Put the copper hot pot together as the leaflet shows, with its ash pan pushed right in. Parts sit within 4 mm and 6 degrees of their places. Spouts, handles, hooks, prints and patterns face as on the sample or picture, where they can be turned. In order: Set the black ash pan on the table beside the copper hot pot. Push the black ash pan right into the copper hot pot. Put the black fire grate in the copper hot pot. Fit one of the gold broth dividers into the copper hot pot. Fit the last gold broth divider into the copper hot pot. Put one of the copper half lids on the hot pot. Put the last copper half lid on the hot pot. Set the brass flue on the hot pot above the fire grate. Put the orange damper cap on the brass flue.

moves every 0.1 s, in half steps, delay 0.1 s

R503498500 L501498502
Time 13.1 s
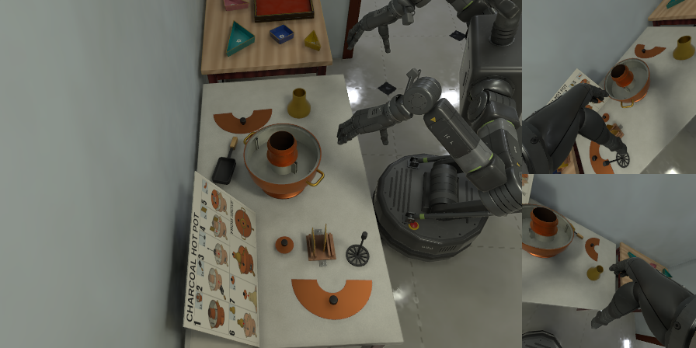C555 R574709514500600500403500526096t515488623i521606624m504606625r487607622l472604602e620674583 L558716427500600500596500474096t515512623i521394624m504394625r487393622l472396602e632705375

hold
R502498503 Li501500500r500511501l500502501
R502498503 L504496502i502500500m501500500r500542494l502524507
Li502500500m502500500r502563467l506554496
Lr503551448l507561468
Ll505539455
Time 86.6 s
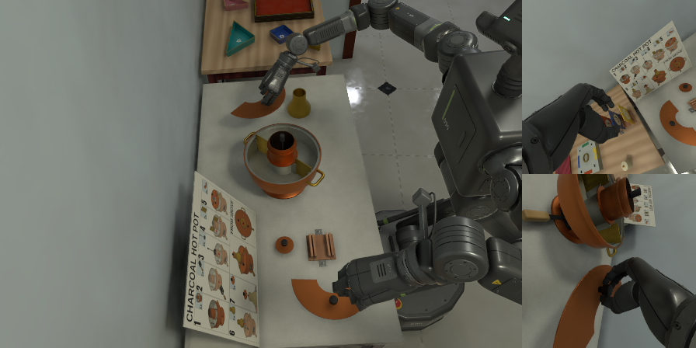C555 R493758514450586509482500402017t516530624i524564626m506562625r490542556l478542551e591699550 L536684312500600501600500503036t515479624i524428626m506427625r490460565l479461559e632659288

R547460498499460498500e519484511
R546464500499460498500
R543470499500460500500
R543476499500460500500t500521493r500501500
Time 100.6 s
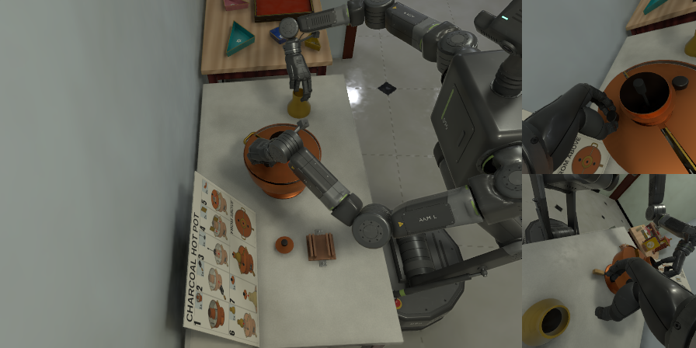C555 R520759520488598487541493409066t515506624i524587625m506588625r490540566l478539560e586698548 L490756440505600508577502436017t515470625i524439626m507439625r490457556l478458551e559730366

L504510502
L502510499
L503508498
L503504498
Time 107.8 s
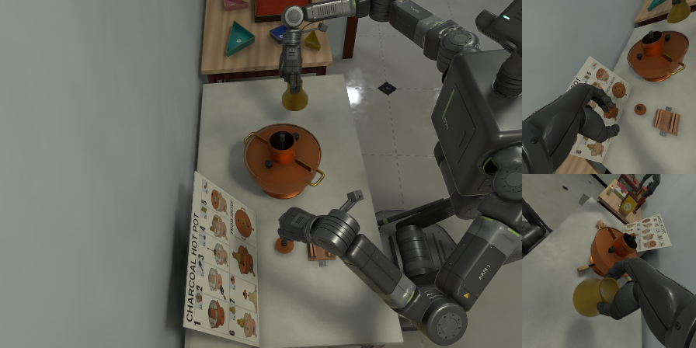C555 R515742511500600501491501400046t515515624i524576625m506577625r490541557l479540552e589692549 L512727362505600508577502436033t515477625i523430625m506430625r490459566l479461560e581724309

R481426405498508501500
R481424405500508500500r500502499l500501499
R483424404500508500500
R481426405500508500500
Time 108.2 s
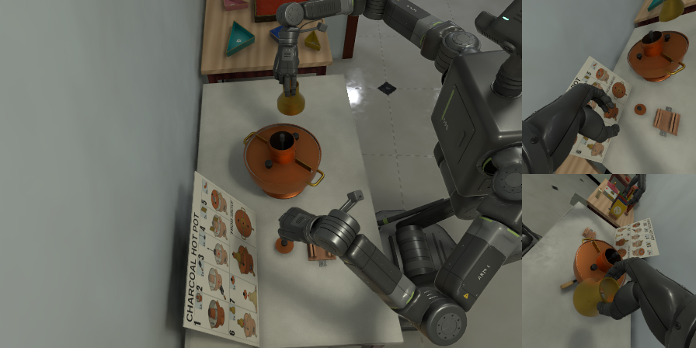C555 R510727492500600501485501401046t515515624i524576625m506577625r490543556l478542551e581688545 L512727362505600508577502436033t515477625i523430625m506430625r490459566l479461560e581724309

R483428404498508501500
R481430402498508501500e449470459
R480436401500508500500e451466455
R481446402500508500500e450468450
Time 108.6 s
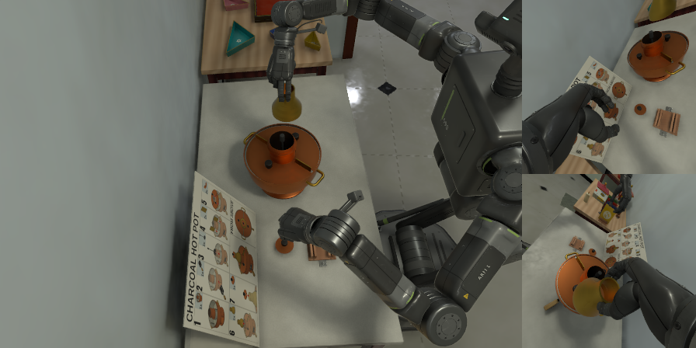C555 R506714472500600500479500402046t515515624i524576625m506577625r490543556l478542550e571682537 L512727362505600509577502436033t515477625i523430625m506430625r490459566l479461560e581724309

R484468413500510500500e461480457
R487490426498510501500e470486465
R490516449498510501500e479502476
R495532468498510501500e488512489
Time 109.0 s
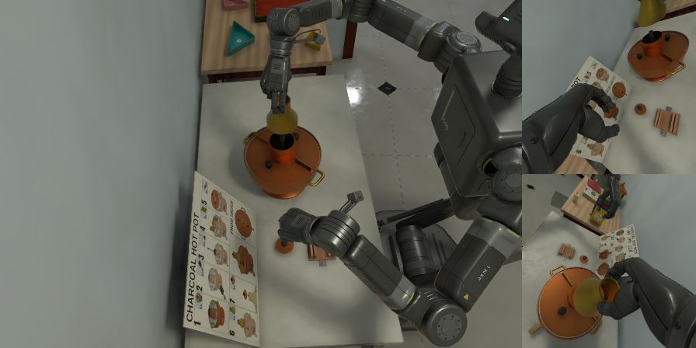C555 R502712457500600500473500404046t515516624i524576625m506577625r490543556l478542550e564679529 L512727361505600509577502436033t515477625i523430625m506430625r490459566l479461560e581724309

R499534486500508500500e495516497
R502524496e502508503
R503512500 L503498500
hold
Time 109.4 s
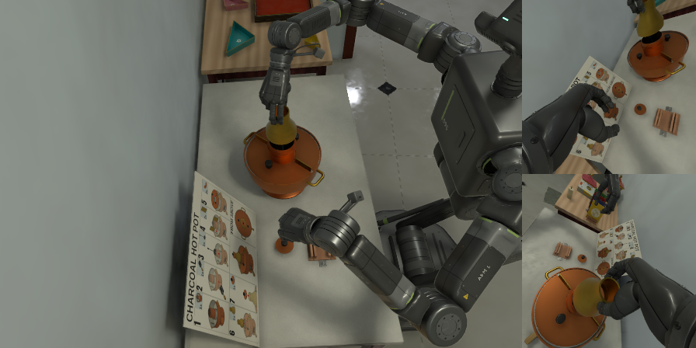C555 R502718455500600500469500405046t515515624i524576625m506577625r490543556l478542550e564681529 L512727362505600509577502436033t515477625i523430625m506430625r490459566l479461560e581724309

hold
hold
hold
hold
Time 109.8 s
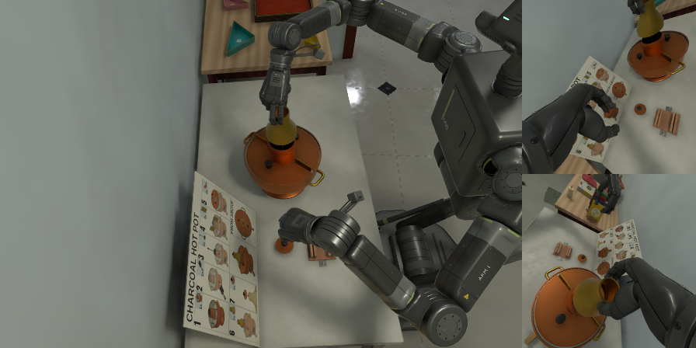C555 R502718455500600500469500405046t515515624i524576625m506577625r490543556l478542550e564681529 L512727361505600509577502436033t515477625i523430625m506430625r490459566l479461560e581724309

R502494503
hold
hold
hold
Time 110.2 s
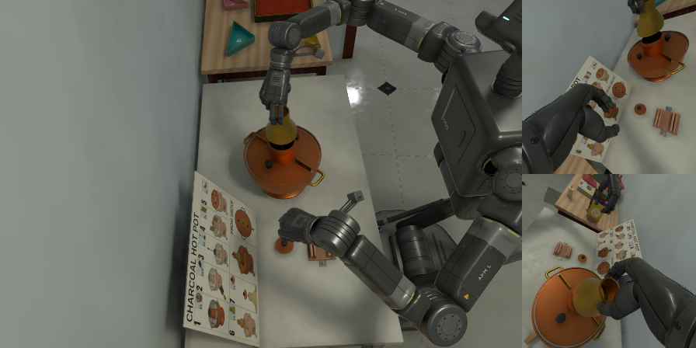C555 R502718455500600500469500405046t515515624i524576625m506577625r490543556l478542550e564681529 L512727361505600509577502436033t515477625i523430625m506430625r490459566l479461560e581724309

R503506500
R503516500500500503500
R504528499t502521496
R504532499501500502500
R504528499
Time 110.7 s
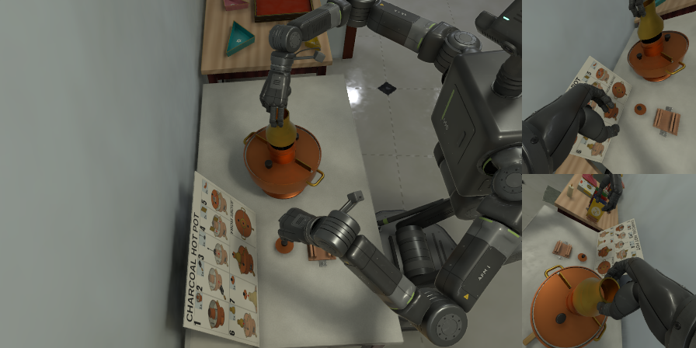C555 R502723455499600500469500405046t515515624i524576625m506577625r490543556l478542550e564684530 L512727361505600509577502436033t515477625i523430625m506430625r490459566l479461560e581724309

R503520500501500502500
R503514500
R503514500
R503514500
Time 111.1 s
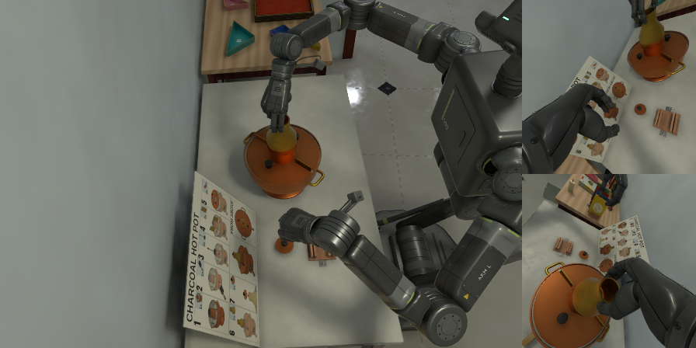C555 R502728455498600501469500405046t516515624i524576625m506577625r490543556l478542550e564686530 L512727361505600509577502436033t515477625i523430625m506430625r490459566l479461560e581724309

R503514500
R503512500
R503510500
R502504499
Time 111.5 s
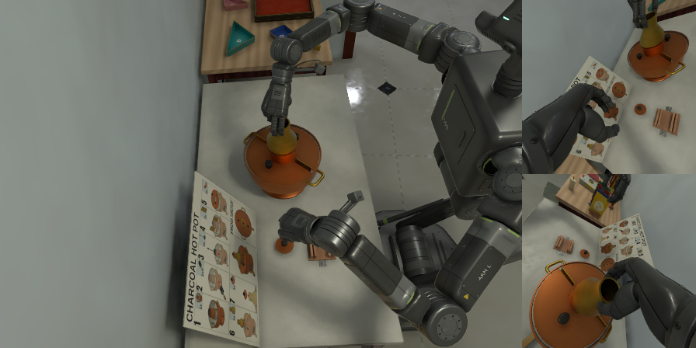C555 R502731455499600501469500405046t516515624i524576625m506577625r490543556l478542550e564687531 L512727361505600509577502436033t515477625i523430625m506430625r490459566l479461560e581724309

hold
hold
hold
Rt501511499i499495500m500494499
Rt499500500i500500501m500500501
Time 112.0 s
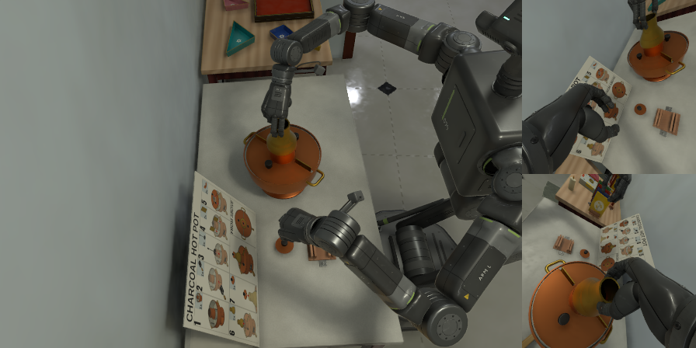C555 R502731455498600501469500405050t516513624i524578626m506579626r490543556l478542550e564688530 L512727361505600509577502436033t515477625i523430625m506430625r490459566l479461560e581724309

R501498502t500499500i500501500m500501500
Rt500499500i500501500m500502500
Rt500498500i500502499m500502499
R503496500t500498500i500503500m500503500
R503486500t500494500i500507500m500505500r500499504l500499503
R503474500t499496500
R504454499500502500500i500503500m500503500r500498507l501498506e499478498
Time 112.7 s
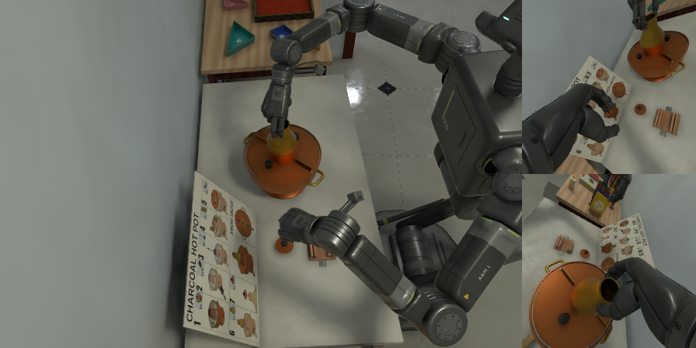C555 R502729455499600501469500405060t516509624i524584625m506584625r490542559l478541553e564687530 L512727361505600509577502436033t515477625i523430625m506430625r490459566l479461560e581724309

R509442495500504500500t499505500i500496500m500497500r500498507l501498507e503466500
R516444485500508500500t500510500i500490500m500490500e502470499
R524458473500510500500t500512500i500488500m500488500e502476499
R531488455500510500500t500501500i499499500m500499500
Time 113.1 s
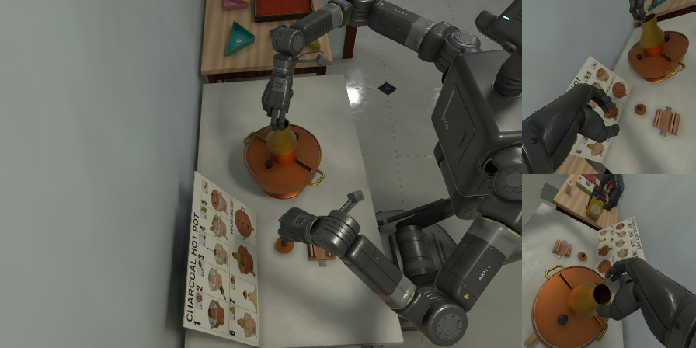C555 R504720453498600501465500406048t515515625i524578626m506578626r490540565l479539559e565681530 L512727361505600509577502436033t515477625i523430625m506430625r490459566l479461560e581724309

R534512440500508500500t500506499i499497499m500498499l500500499
R537542427499506498500t500501500i500497500m500497500l501500500
R536564420499506498500t500504500l501500500
R532574421500506500500t500500501i500499500m500499500l500500501e473516466
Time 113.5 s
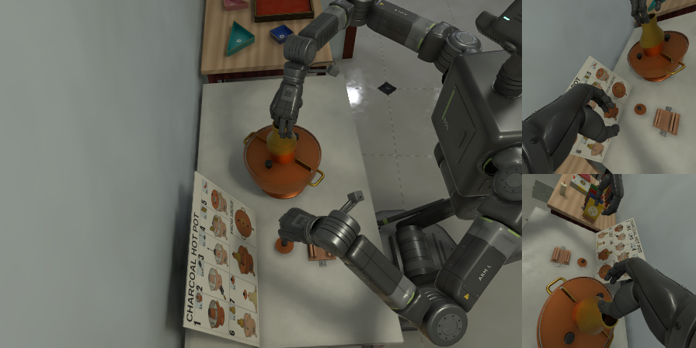C555 R511725440499600501460501408038t515520624i524573625m506573625r490540566l479539559e561682526 L512727361505600509577502436033t515477625i523430625m506430625r490459566l479461560e581724309

R529576424498506501500t501509499i499497500m500497499r500500499l500500499e470518460
R523578426498506501500t500502500i500499500m500498500r500500501l499500500
R517582425500508500500t500505499i500497500m500497500r499500500l500500499
R506582424500510500500t499498500i501500500m500500501r500500501l500500501
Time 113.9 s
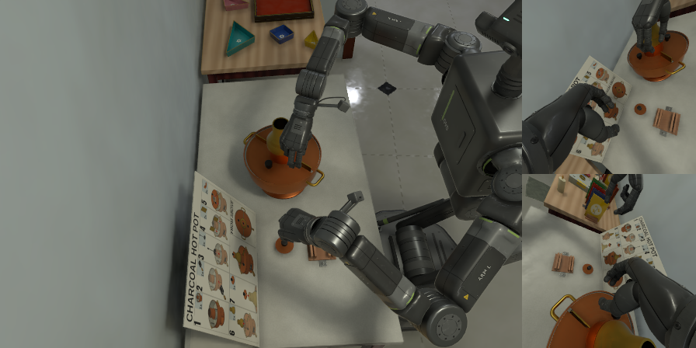C555 R516743422499600501456501410031t515525624i524570625m506570625r490540566l478539559e554687516 L512727361505600509577502436033t515477625i523430625m506430625r490459566l479461560e581725309

R497582426498514501500
R486584427497516500500i500501500m500501500
R475584430497518500500e478548423
R467582432498518501500
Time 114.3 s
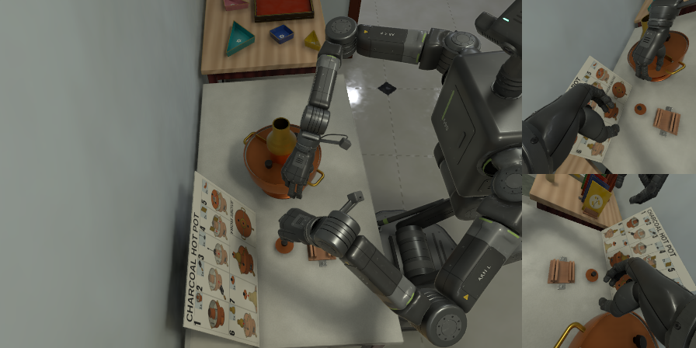C555 R514759408501600500448501415032t515523624i524571625m506571625r490540566l478539560e548697501 L512727361505600509577502436033t515477625i523430625m506430625r490459566l479461560e581724309

R463580435500516503500
R464582439498512501500
R465578446498508501500
R470564455
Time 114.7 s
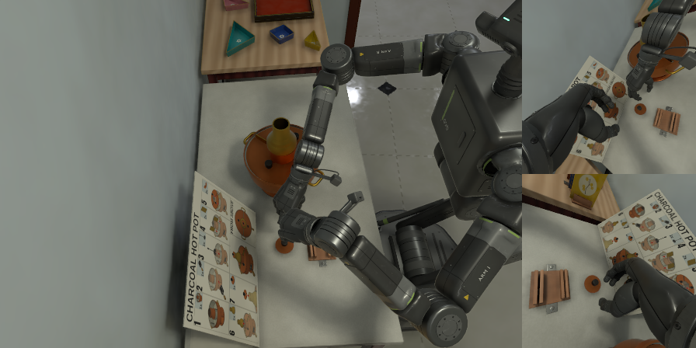C555 R506778393501600500439500421033t515523624i524571625m506571625r490540566l478539560e547708484 L512727361505600509577502436033t515477625i523430625m506430625r490459566l479461560e581724309

R475550466
R483534478
R490520487
R496508495
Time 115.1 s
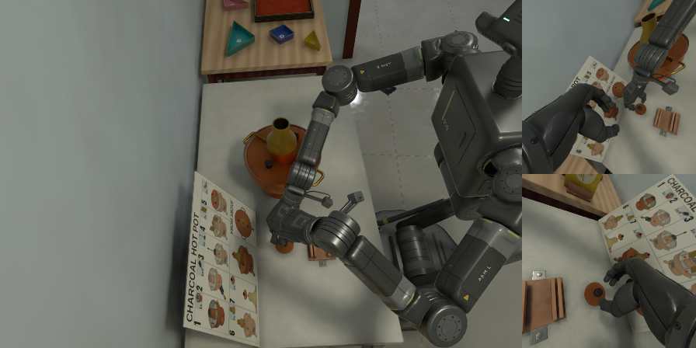C555 R502787387500600500439500421033t515523624i524571625m506571625r490540566l478539560e548714474 L512727361505600509577502436033t515477625i523430625m506430625r490459566l479461560e581724309

hold
hold
hold
R501508504e500498497
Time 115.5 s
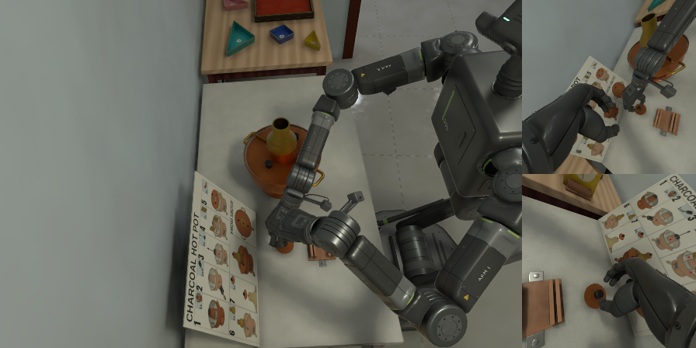C555 R501787387500600500439500421033t515523624i524571625m506571625r490540566l478539560e548714474 L512727361505600509577502436033t515477625i523430625m506430625r490459566l479461560e581724309

R502520506
R502530506502500499500
R502534503t500502500i500497500m500497500
R501528502t500505500i500495500m500495500
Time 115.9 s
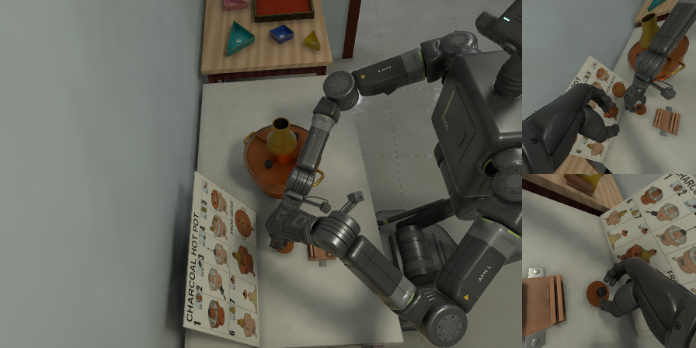C555 R501794387501600500439501421030t515524624i524569625m506569625r490540566l478539560e549716472 L512727361505600509577502436033t515477625i523430625m506430625r490459566l479461560e581724309

R502520503m500495500
R502510503t500504500i500495500m500495500
Rt500503500i500495500m500495500
Rt500503500i500495500m500495500
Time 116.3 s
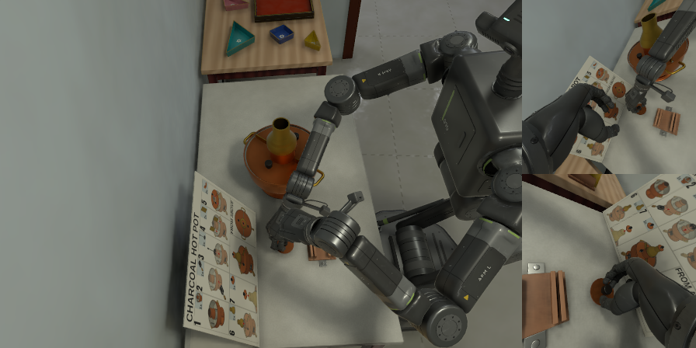C555 R501796388501600500439501421020t515529624i524564625m506564625r490540566l478539560e550718471 L512727361505600509577502436033t515477625i523430625m506430625r490459566l479461560e581724309

Rt500504500i500495500m500495500
Rt500504500i500495500m500495500
R501498502t500501500i500499500m500499500
Rt501507498i499497499m500497498r500500498l500500498
Rt501513496i499495498m500495497r500500497l501500497
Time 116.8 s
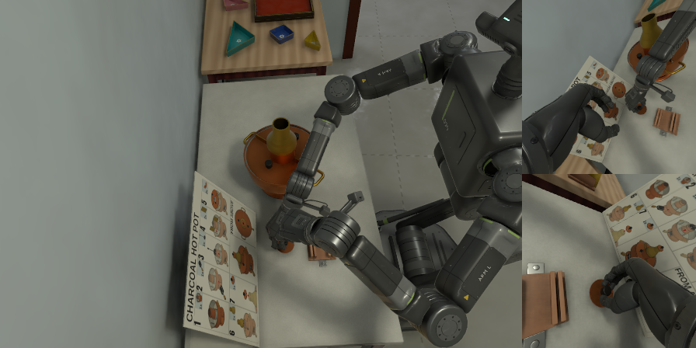C555 R501796388500600500439501421015t515530624i524560626m506560625r490540565l478539559e550718471 L512727361505600509577502436033t515477625i523430625m506430625r490459566l479461560e581724309

Rt501515495i499494497
R501496502t501515495i499492497m499493497r500500497l501501497
R501486502t501514496r500500497
R502470503r500500497l501500498
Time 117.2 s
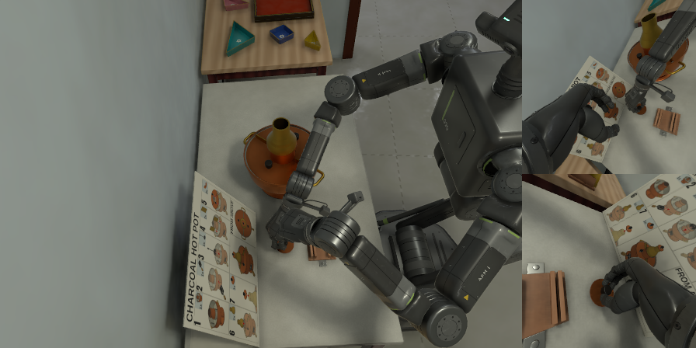C555 R501796388501600500439501421013t515532624i524560625m506560625r490540562l479540556e550718472 L512727361505600509577502436033t515477625i523430625m506430625r490459566l479461560e581724309

R501444507r500500497l500500498
R501422514e484454531
R501404530r500501497l500500498e483440549
R503396546e486438560
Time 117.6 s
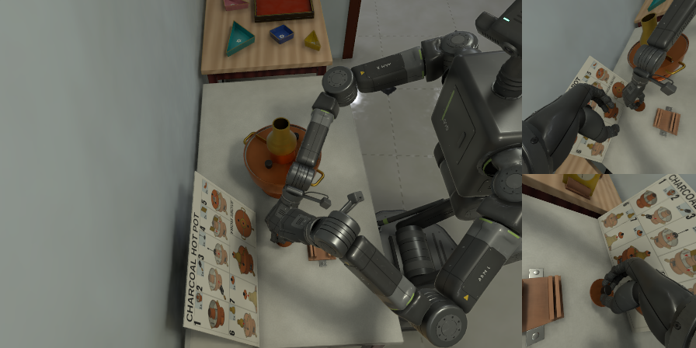C555 R501782390500600500439500421013t515532624i524560625m506560625r491540559l479540554e547709478 L512727361505599509577502436033t515477625i523430625m506430625r490459566l479461560e581724309

R502394557l500501498e491438566
R503398562r499501498e497440567
R502402567
R503402572
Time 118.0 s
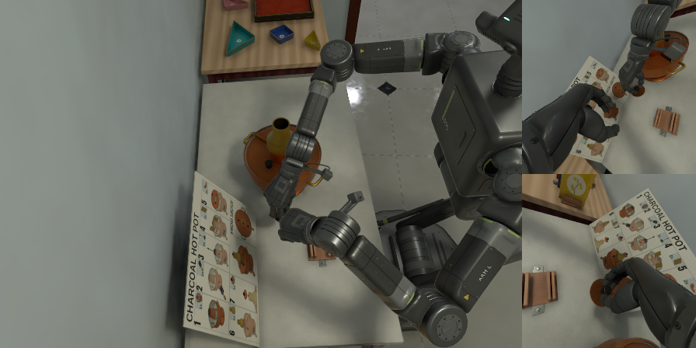C555 R501761402500600500439500421013t515531624i524560625m506560625r490541557l479541552e546697493 L512727361505599509577502436033t515477625i523430625m506430625r490459566l479461560e581724309

R503404574r500502499l500501499
R501404576
R501408576e523452564
R501410576e527454563
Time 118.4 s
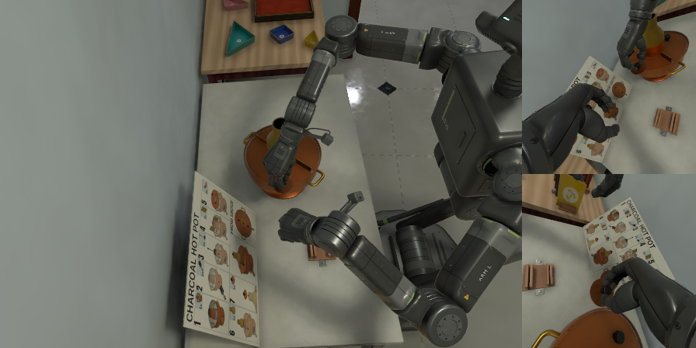C555 R502740419500600500439500421013t515531624i524560625m506560625r490543556l478542551e550688508 L512727361505599509577502436033t515477625i523430625m506430625r490459566l479461560e581724309

R502408577e530458560
R502410577e532464556
R502410580e533464551
R502414580
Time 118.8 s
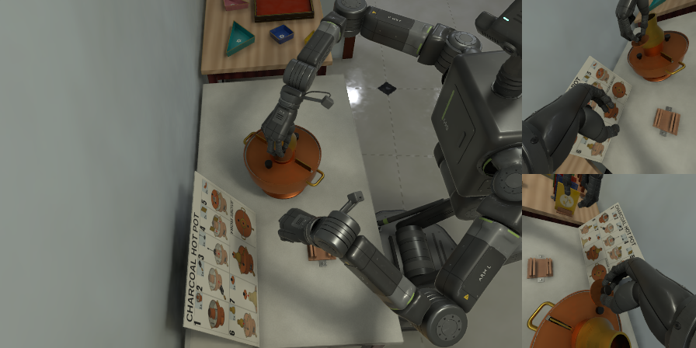C555 R502722435500600500439500421013t515531624i524560625m506560625r490543556l478542551e557679520 L512727361505600509577502436033t515477625i523430625m506430625r490459566l479461560e581724309

R502420580
R501432578
R501454568
R502476557
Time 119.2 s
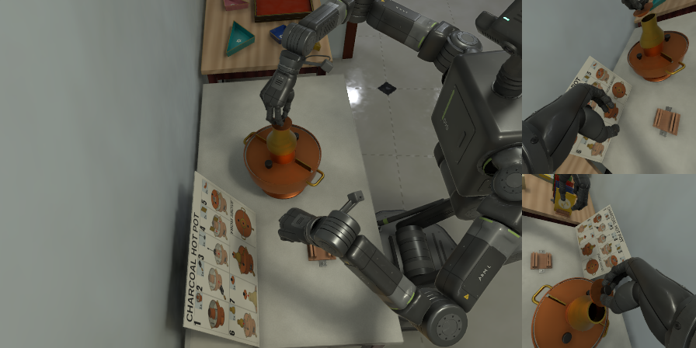C555 R502710450500600500439500421013t515531624i524560625m506560625r490543556l478542551e564676528 L512727361505600509577502436033t515477625i523430625m506430625r490459566l479461560e581724309

R502510542
R501530527
R503534513
R502522503
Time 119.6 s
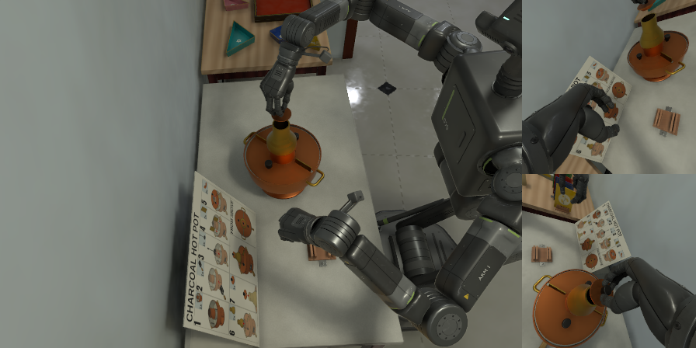C555 R502715455501600500439500421013t515531624i524560625m506560625r490543556l478542551e567679532 L512727362505600509577502436033t515477625i523430625m506430625r490459566l479461560e581724309

R503512500
hold
hold
hold
R500502497502500499500e496494495
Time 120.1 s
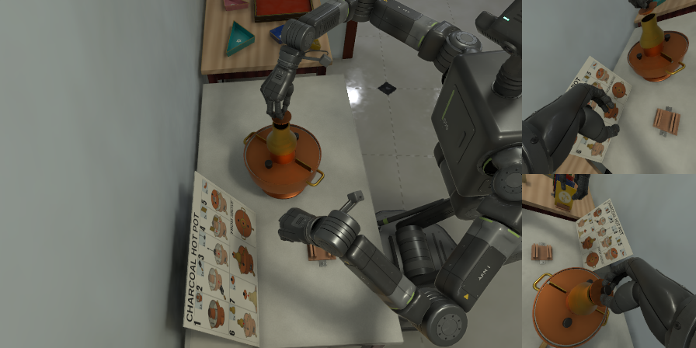C555 R502717455500600500439500421013t515531624i524560625m506560625r490543556l478542551e567680533 L512727361505600509577502436033t515477625i523430625m506430625r490459566l479461560e581724309

R498510497e495494494
R498514497502500496500
R499514498502500496500
R502514499
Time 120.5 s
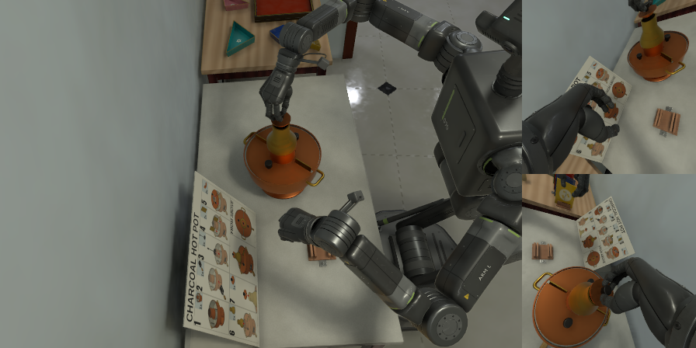C555 R502719455503600502439503421013t515531624i524560625m506560625r490543556l478542551e566680531 L512727361505600509577502436033t515477625i523430625m506430625r490459566l479461560e581724309

R503514500
R503512500
R501512502
R501510502
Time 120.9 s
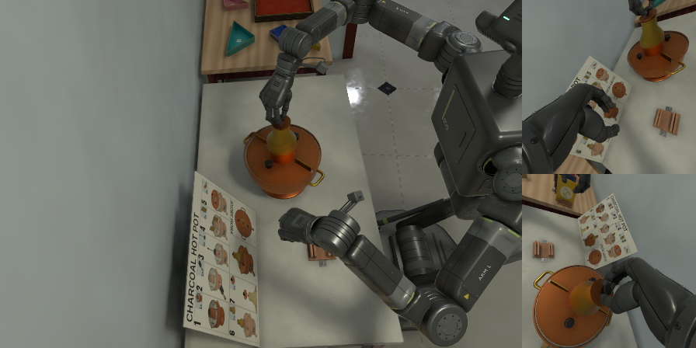C555 R501723455503600502439503421013t515531624i524560625m506560625r490543556l478542551e565681531 L512727361505600509577502436033t515477625i523430625m506430625r490459566l479461560e581724309

R503508500
hold
R503500500
hold
hold
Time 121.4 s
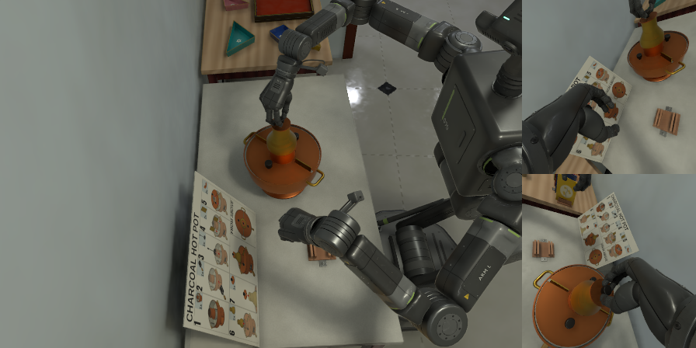C555 R501724455503600502439503421013t515531624i524560625m506559625r490543556l478542551e566681531 L512727361505600509577502436033t515477625i523430625m506430625r490459566l479461560e581724309

Rt500507498i499496499m500497499
R503496500t499500500i500499500m500499500
Rt500499500i500501500m500501500
Rt500499500i500502500m500502500
Rt500499500i500503500m500503500
R502496499t500498500i500503500m500503500
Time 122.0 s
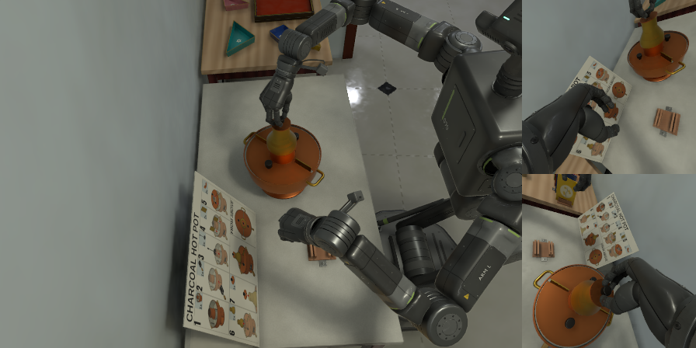C555 R502724455503600502439503421017t515529624i524562625m506561625r490543556l478542551e566681531 L512727361505600509577502436033t515477625i523430625m506430625r490459566l479461560e581724309

R500486500t500495500i500506500m500506500r500499504l500499503
R501474502t500498500i500503500m500503500
R503454500t500494500i500507500m500508500r500498507l501498506
R503434500t500490500i499511500m500511500l500499504
